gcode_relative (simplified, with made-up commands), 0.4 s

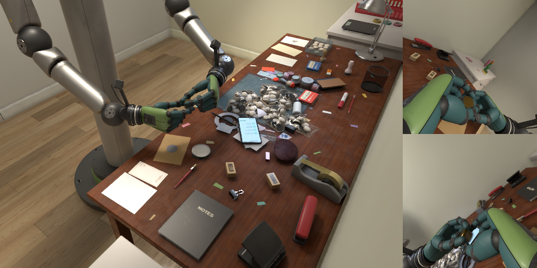R 562 60 125, 7 100 -5, 99 -7 8, 12, tips 15 30 124, 14 68 126, 7 45 62, -10 43 56, -22 42 51. L 561 61 139, -17 -96 -21, -98 18 -2, 5, tips 16 -33 125, 23 -63 124, 7 -44 74, -10 -40 66, -21 -39 59. Camera 1168 -361 648, -59 47 -65, 62 79 0

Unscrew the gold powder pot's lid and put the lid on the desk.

T1 G91 G1 X1.4 Y0.7 Z-0.2 A0.4 B1.5 C7.4 S0.0
T1 M100 (index) 0.5 -1.0 -0.4
T2 G91 G1 X1.3 Y5.9 Z-1.1 A-4.1 B1.2 C-3.0 S23.3
T2 M100 (thumb) -0.2 15.2 -0.6
T2 M100 (index) -3.2 -10.7 1.4
